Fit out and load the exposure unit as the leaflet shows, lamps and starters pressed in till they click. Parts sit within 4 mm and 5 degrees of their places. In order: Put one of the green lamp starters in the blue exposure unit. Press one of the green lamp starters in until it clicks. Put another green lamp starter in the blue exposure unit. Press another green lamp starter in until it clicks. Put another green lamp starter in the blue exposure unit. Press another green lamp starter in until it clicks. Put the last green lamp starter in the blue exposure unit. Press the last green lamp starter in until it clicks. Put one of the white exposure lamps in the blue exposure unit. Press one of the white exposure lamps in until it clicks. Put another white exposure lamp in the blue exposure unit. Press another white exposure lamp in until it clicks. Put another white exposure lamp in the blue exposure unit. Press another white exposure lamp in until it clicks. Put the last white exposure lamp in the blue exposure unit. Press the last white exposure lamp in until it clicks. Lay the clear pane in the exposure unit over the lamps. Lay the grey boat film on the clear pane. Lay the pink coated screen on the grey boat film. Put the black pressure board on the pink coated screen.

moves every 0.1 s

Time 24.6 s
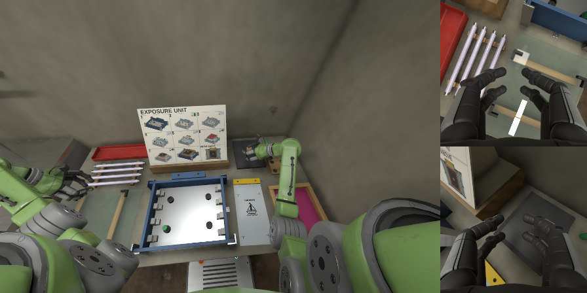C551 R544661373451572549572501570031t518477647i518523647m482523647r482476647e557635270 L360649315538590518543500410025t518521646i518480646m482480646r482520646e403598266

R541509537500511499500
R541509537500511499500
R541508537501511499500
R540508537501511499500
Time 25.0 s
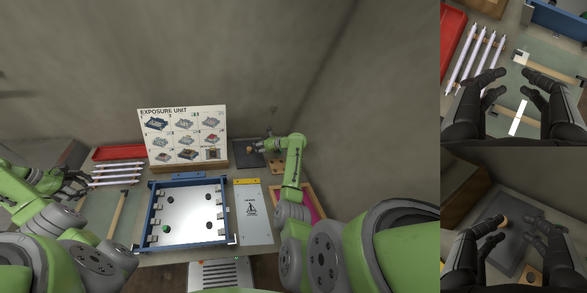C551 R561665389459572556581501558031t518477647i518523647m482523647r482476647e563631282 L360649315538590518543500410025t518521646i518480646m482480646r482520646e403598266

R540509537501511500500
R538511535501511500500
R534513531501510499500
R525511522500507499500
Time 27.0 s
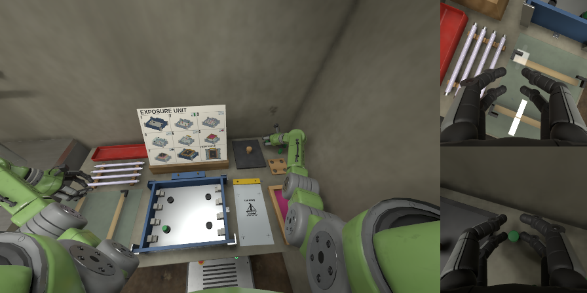C551 R579680411471572563591501542020t518483647i518518647m482518647r482481647e571622300 L360649315538590518543500410025t518521646i518480646m482480646r482520646e403598265

R500499499501500500500t500506498i500491497m500491497r500509497
Rt500501499i500498499m500498499r500502499
Rt500504499i500494498m500492498r500508498
Rt500507497i500490496m500486495r500514495
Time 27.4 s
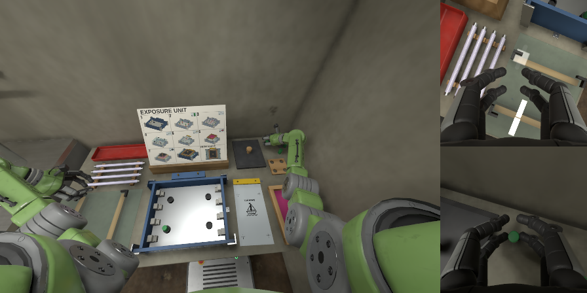C551 R579680411471572563591500542010t518486645i518512645m482517646r482483646e571622300 L360649315538590518543500410025t518521646i518480646m482480646r482520646e403598266

R501499499t500509497i500488495m500484494r500516494
R501498499t500495502i500507503m500500501r500500501
R501496499
R500491498
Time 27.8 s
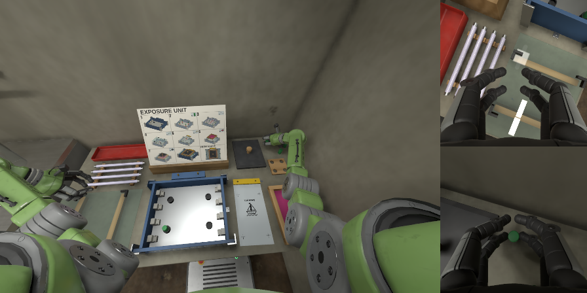C551 R579680411471572563591500542010t518487646i518512645m482517647r482482647e571622300 L360649315538590518543500410025t518521646i518480646m482480646r482520646e403598266

R498485496r500502500
R494479491500498500500
R488474485500496500500r500503499
R480473477500494500500m500498499
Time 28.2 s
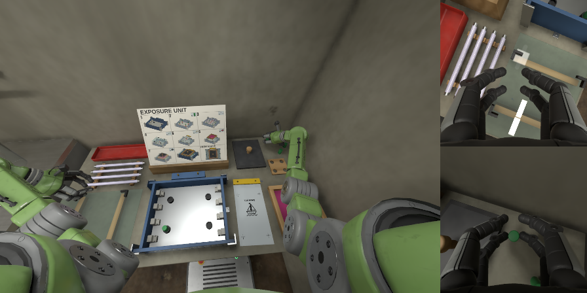C551 R576672408469572563590500544016t518484646i518516647m482517647r482483647e569624296 L360649315538590518543500410025t518521646i518480646m482480646r482520646e403598265

R473476469500491500500
R469480464500490500500m500497499
R466484462500489501500r500503499
R465488461499489501500
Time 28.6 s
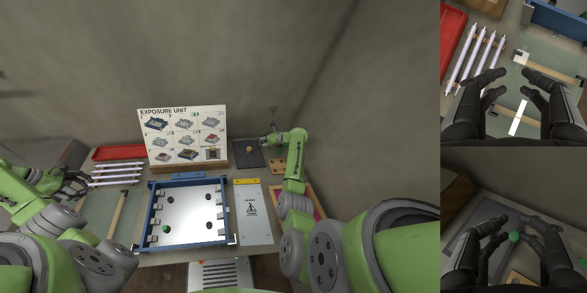C551 R564663394462572558583499555016t518484646i518516647m482517647r482483647e564629285 L360649315538590518543500410025t518521646i518480646m482480646r482520646e403598266

R465490461499489501500
R465490461500488501500m500496499r500503498
R465491460500488501500
R465492460499488501500
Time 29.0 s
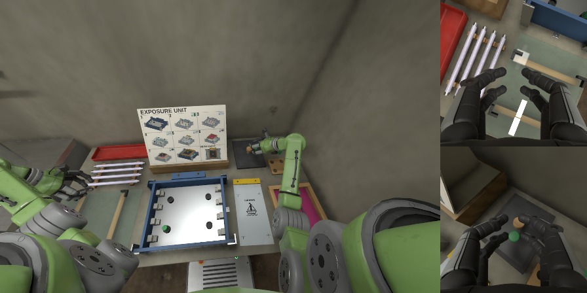C551 R548659378453572552574499568016t518484646i518516647m482517647r482483646e558632273 L360649315538590518543500410025t518521646i518480646m482480646r482520646e403598266

R464492460499488501500
R465492460499489500500m500496498r500504499
R465492459500489500500
R464491460500488501500m500496498
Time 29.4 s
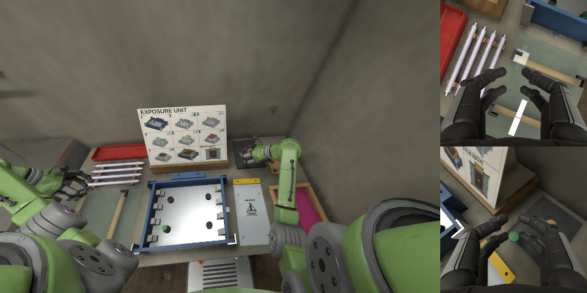C551 R533655361447572544563499578016t518484646i518516647m482517646r482483646e554633261 L360649315538590518543500410025t518521646i518480646m482480646r482520646e403598266

R463491462499488501500m500496499
R461492466499488501500
R459493469499488501500r500505499
R456496473499488501500m500495499
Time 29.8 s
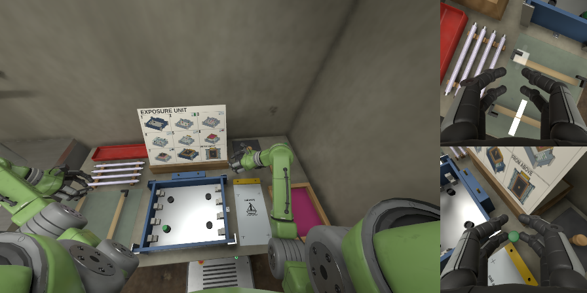C551 R516652346440572534549499587016t518484646i518516647m482517647r482483646e551633253 L360649315538590518543500410025t518521646i518480646m482480646r482520646e403598266

R453498476500489501500
R452502479500489501500r500505499
R451505479500489501500
R451508480500489501500
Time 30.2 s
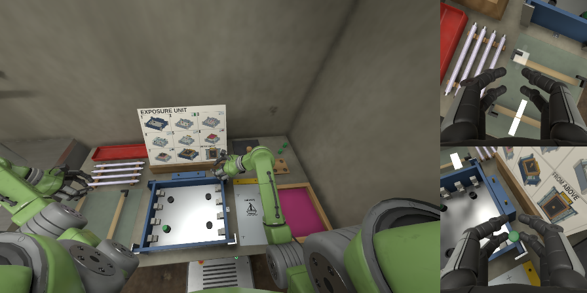C551 R496652337435572524535499594016t518484646i518516647m482517647r482483647e550633250 L360649315538590518543500410025t518521646i518480646m482480646r482520646e403598266

R451509480500489501500
R451510480499489501500
R451510480499489501500
R451510480500489501500m500494498r500506498
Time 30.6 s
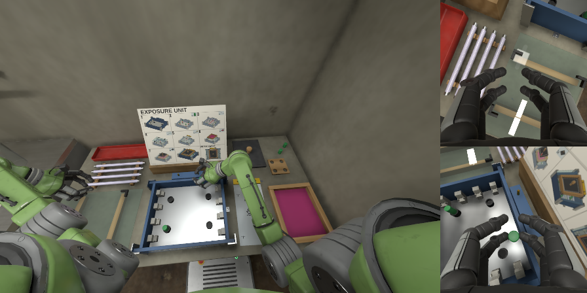C551 R475656329432572514520500598016t518484646i518516647m482517647r482483647e548634253 L360649315538590518543500410025t518521646i518480646m482480646r482520646e403598266

R451510480500489501500
R451511480500489501500
R451511480500489501500
R454513481500489500500
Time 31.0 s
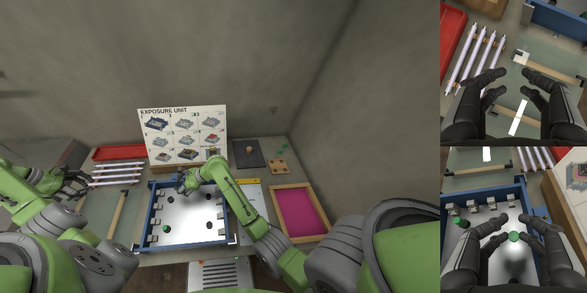C551 R454661320431572503504500600016t518484646i518516647m482516647r482483647e542634258 L360649315538591518543500410025t518521646i518480646m482480646r482520646e403598266

R458515483500490501500
R466515486500492501500
R477512490500495501500
R488507494
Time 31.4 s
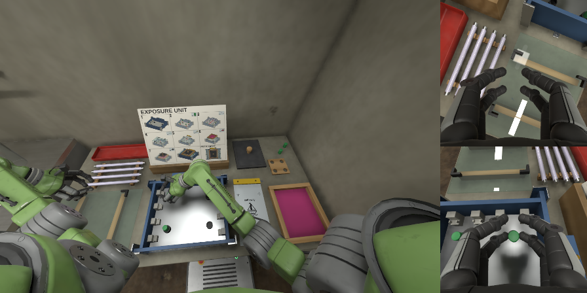C551 R439667314431572495492500600016t518484646i518516647m482516647r482483647e536634263 L360649315538590518543500410025t518521646i518480646m482480646r482520646e404598266

R497503497500499500500r500507498
hold
R501499500
Rm500493498
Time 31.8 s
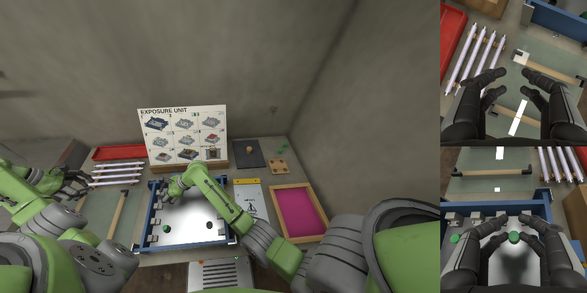C551 R438668314431572494492500600016t518484646i518516647m482517647r482484647e535634263 L360649315538590518543500410025t518521646i518480646m482480646r482520646e404598266

Re499511501
hold
hold
hold
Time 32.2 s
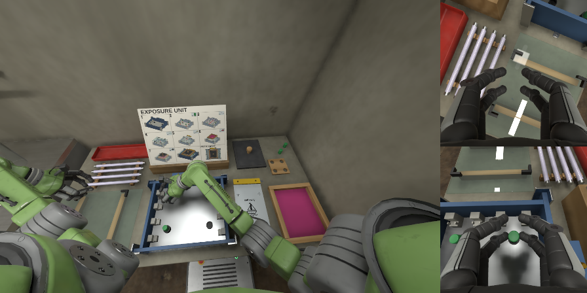C551 R438668314431572494492500600016t518484646i518516647m482516647r482484647e535635263 L360649315538590518543500410025t518521646i518480646m482480646r482520646e404598266

R501501498
R501504498500500499500
R500509499500500498500r500507497
R500511499
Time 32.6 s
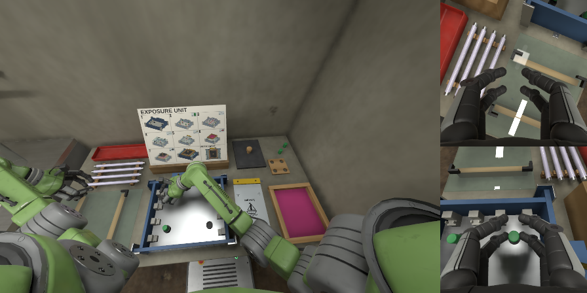C551 R438671314432573494491501600016t518484646i518516647m482517647r482484647e534635263 L360649315538590518543500410025t518521646i518480646m482480646r482520646e404598266

R501511499500500499500
R501509499
R501506499m500492497
R501503499r500507498
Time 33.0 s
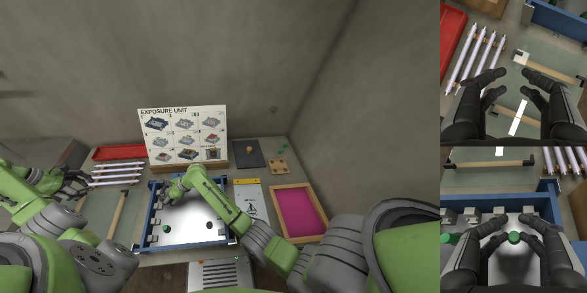C551 R438674314433574494491501600016t518484646i518516647m482516647r482484646e534636263 L360649315538590518543500410025t518521646i518480646m482480646r482520646e404598266

hold
hold
hold
Rt500494500i500506500m500499498r500501498
Rm500500498r500500498
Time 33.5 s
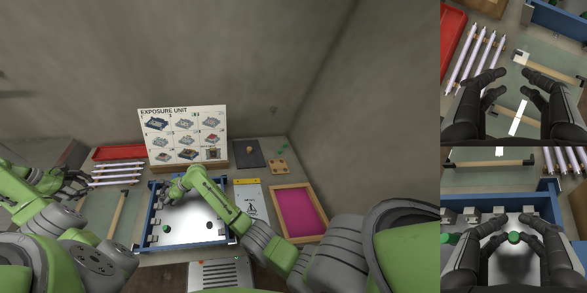C551 R438674314433574494491501600018t518483646i518517647m482516646r482483646e534636263 L360649315538590518543500410025t518521646i518480646m482480646r482520646e404598266

R501498499m500501498r500499498
Rm500502499r500498499
R502496499m500502500r500498500
R502493499500500501500m500503501r500497501
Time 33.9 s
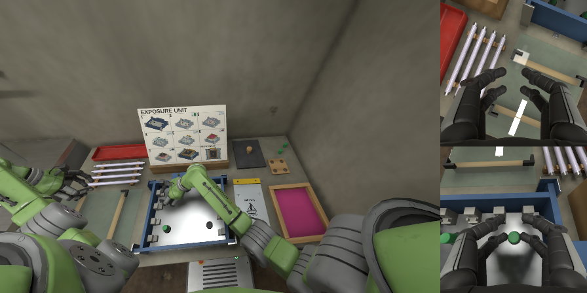C551 R438674314433574494491501600028t518478646i518522647m482518645r482481645e534636263 L360649315538590518543500410025t518521646i518480646m482480646r482520646e404598266

R502490500500500502500m500503502
R502488499500500502500t500502500i500497500m500501501r500500501
R502490499t500504500i500495500m500497501r500503501
R501494500501500501500t500504500i500495500
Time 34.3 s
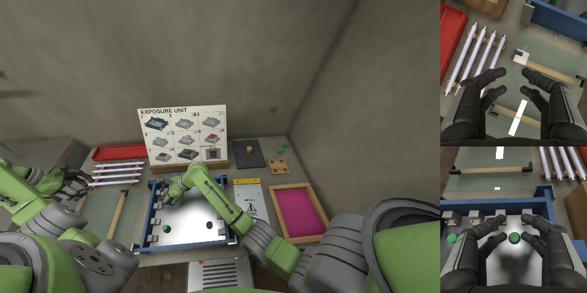C551 R438670314431572494492500600024t518480646i518520647m482520646r482480646e535635263 L360649315538590518543500410025t518521646i518480646m482480646r482520646e404598266

Rt500504500i500495500m500496500r500504500e500507500
R501500499t500504500i500495500m500495500r500505500
Rt500504500i500495500m500495500r500505500
Rt500504500i500495500m500495500r500504500
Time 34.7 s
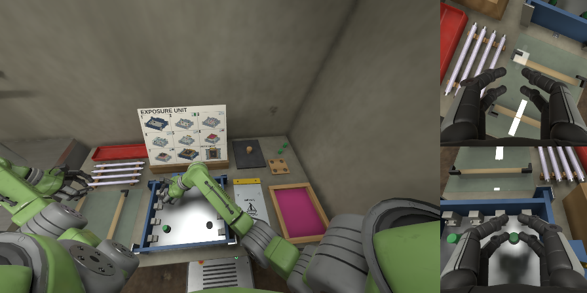C551 R438669314431572494492500600013t518485646i518514647m482515647r482485646e535636263 L360649315538590518543500410025t518521646i518480646m482480646r482520646e404598266

R501500499t500504500i500495500m500495500r500505500
R501501499t500504500i500495500m500495500r500505500
Rt500504500i500495500m500495500r500505500
R501501499t500504500i500495500m500495500r500505500
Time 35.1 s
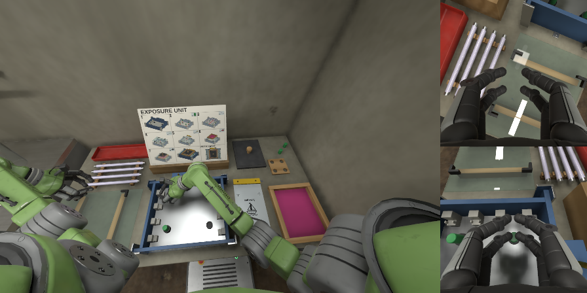C551 R438670314431572494492500600002t518490646i518508647m482509647r482491647e535636263 L360649315538590518543500410025t518521646i518480646m482480646r482520646e404598266

R501503499t500504500i500496500m500495500r500505500
R502505499t500504500
R503507499t500510495i500484492m500485492r500515492
R503511498t500516492i500475486m500476487r500524487
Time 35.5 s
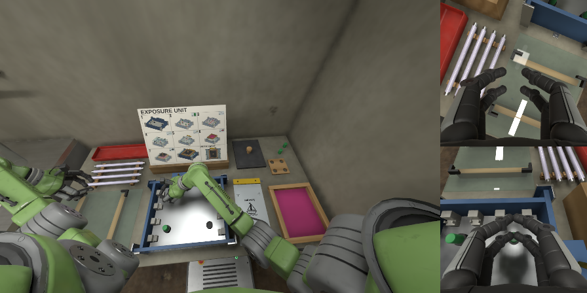C551 R438670314430571495491499600000t518494647i518506647m482506647r482494647e535637263 L360649315538590518543500410025t518521646i518480646m482480646r482520646e403598266

R502513499t500509496i500485493m500486494r500514494
R503515499t500502499i500494498m500495498r500505499
R505515498i500495498
R506514497t500502498m500496498r500505498
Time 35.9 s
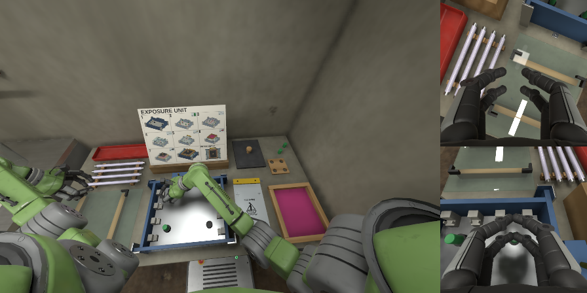C551 R437671315429571495492499600000t518493647i518505647m482505646r482494646e535637264 L360649316538590519543500410025t518521646i518480646m482480646r482520646e403599267

R510510499499500498500i500495497m500497498r500504498
R513506501
Rt500503499r500504499
R507505499r500504499
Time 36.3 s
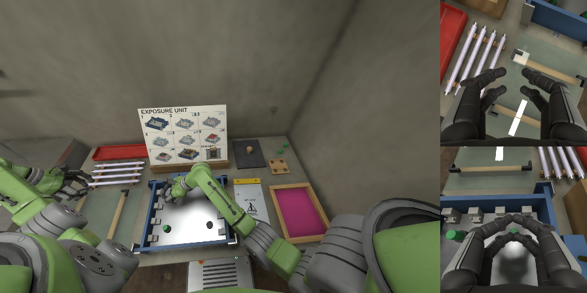C551 R440671314430571494492500600000t518493646i518505646m482506645r482493646e537637262 L360649316539590518543500410025t518521646i518480646m482480646r482520646e404598266

Rt500502499m500497499
Ri500496498
R502503499
hold
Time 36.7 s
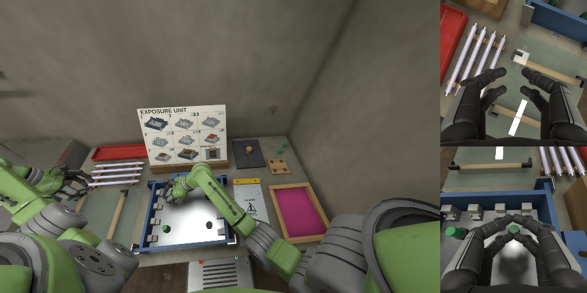C551 R441672314431572494492500600000t518492646i518505646m482506645r482493646e537637262 L360649315538590518543500410025t518521646i518480646m482480646r482520646e403598266

Rr500504498
hold
Rm500497499r500503498
R501499499t500498500i500502500m500502500r500498500
R502497499t500490500i500512500m500512501r500489501
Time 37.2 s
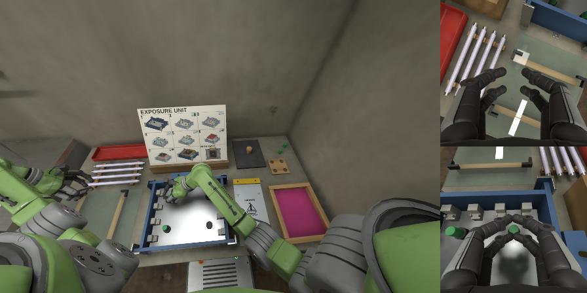C551 R441672314431572494492500600000t518492646i518505646m482506646r482493646e537637262 L360649315538590518543500410025t518521646i518480646m482480646r482520646e403598266

R503491499t500485500i500518500m500518501r500483501
R507486501500501500500t500496501i500507501m500506501r500494501
R517482506500504500500t500497500i500506500m500505500r500495500
R528481511500508500500t500495500i500506500m500506500r500494500
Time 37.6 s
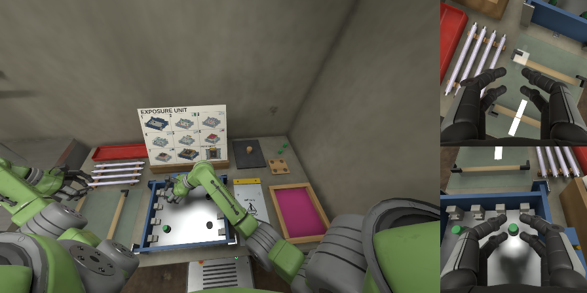C551 R445667315431572496494500600020t518482647i518518647m482518647r482482647e539636261 L360649315539590518543500410025t518521646i518480646m482480646r482520646e404598266

R539484516500511500500
R546488520500513500500m500505500r500496500
R549490522500514500500
R550490522500514500500
